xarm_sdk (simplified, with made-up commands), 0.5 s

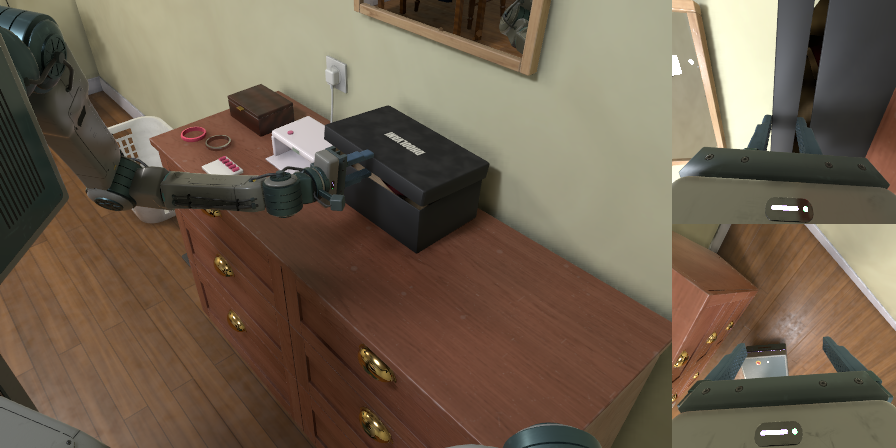R 725 -240 189, 0 0 -100, 0 -100 0, 110. L 532 535 157, 70 70 -10, -10 -4 -99, 35. Camera 603 -441 799, -11 77 -63, 99 11 -4
right.set_servo_cartesian([724.9, -239.8, 188.8, 179.9, 0.0, 0.0])
right.set_gripper_position(850)
left.set_servo_cartesian([531.8, 535.2, 156.7, -95.8, 2.4, -45.3])
left.set_gripper_position(269)

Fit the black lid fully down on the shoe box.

right.set_servo_cartesian([724.9, -239.8, 188.8, 179.9, -0.1, 0.0])
left.set_servo_cartesian([525.7, 534.9, 148.3, -95.3, 2.5, -44.9])
left.set_gripper_position(240)
